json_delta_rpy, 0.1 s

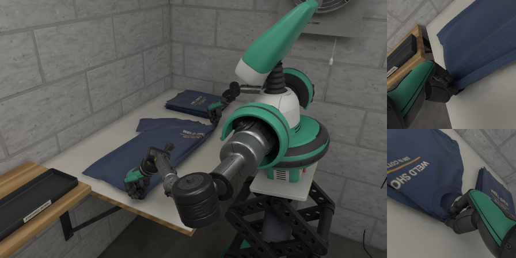R 427 -359 833, -6 0 -100, 100 1 -6, 2, tips 15 35 125, 21 50 126, 4 54 126, -13 48 122, -28 51 110. L 429 284 832, -4 -4 -100, -100 0 4, 0, tips 18 -42 123, 21 -57 127, 4 -52 125, -13 -49 122, -28 -51 110. Base. Camera -142 978 1563, 41 -78 -47, -88 -47 1

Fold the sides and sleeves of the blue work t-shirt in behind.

{"right": {"position": {"x": -2.5, "y": -0.1, "z": -0.1}, "grip": 0.49, "thumb": {"thumb_x": -1.1, "thumb_y": -18.9, "thumb_z": 0.0}, "index": {"index_x": -1.3, "index_y": 13.3, "index_z": -1.9}, "middle": {"middle_x": 0.0, "middle_y": 18.9, "middle_z": 0.1}, "ring": {"ring_x": -0.1, "ring_y": 12.7, "ring_z": -1.3}, "little": {"little_x": 2.4, "little_y": 10.5, "little_z": -2.5}}, "left": {"position": {"x": -0.5, "y": 0.0, "z": -0.1}, "grip": 0.45, "thumb": {"thumb_x": -1.0, "thumb_y": 23.9, "thumb_z": 2.0}, "index": {"index_x": -0.2, "index_y": -14.3, "index_z": 0.0}, "middle": {"middle_x": -0.4, "middle_y": -19.9, "middle_z": 0.2}, "ring": {"ring_x": -1.2, "ring_y": -11.7, "ring_z": -1.6}, "little": {"little_x": 2.3, "little_y": -12.7, "little_z": -2.2}}}
